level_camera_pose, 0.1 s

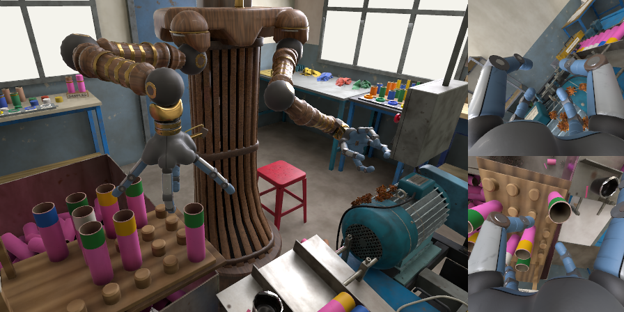R -152 454 660, -1 100 -1, 5 -1 -100, 69, tips 0 -45 179, 146 0 157, 0 44 179, -141 0 162. L 515 512 1012, 20 0 -98, -98 0 -20, 79, tips 0 50 179, 49 0 179, 0 -49 179, -49 0 179. Base. Camera 1598, 0 45 89, 100 -1 0
R462613415499600499505499400069t500500500i500500500m500500500r500500500 L629628503520500402402500480079t500500500i500500500m500500500r500500500 B500500500

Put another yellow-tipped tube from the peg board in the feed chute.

R449614412499600500503500400070r496500497
